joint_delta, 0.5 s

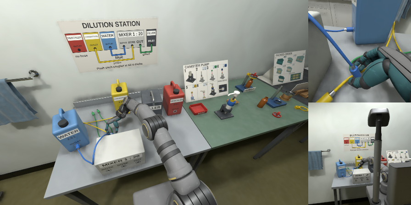R joints -10 67 8 46 41 80 -56, 506 263 33, -60 14 -79, 30 95 -6, 27, tips 12 19 105, 20 58 106, 5 59 106. Torso joints 497. Base. Camera 21 136 658, 73 -21 -65, -27 -96 0

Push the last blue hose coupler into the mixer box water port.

R499499501504500497499473t500508500i500490500m501490500 B500500500
